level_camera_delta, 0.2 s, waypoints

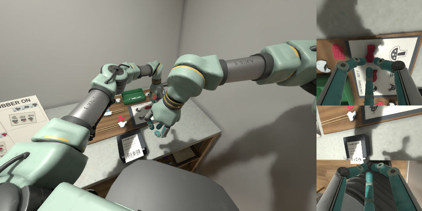R -8 338 240, -32 95 8, 92 33 -23, 13, tips 0 -15 147, 12 7 147, -12 7 147. L -10 488 585, 1 100 0, 74 0 -67, 19, tips 0 19 146, 15 -9 146, -15 -9 146. Base. Camera 539, 0 67 74, 100 0 0

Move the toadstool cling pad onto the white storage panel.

R500500500500501500500t500499500i501501500m500500500 L484466501500500501494t500496501i498501501m503502501 B500500500
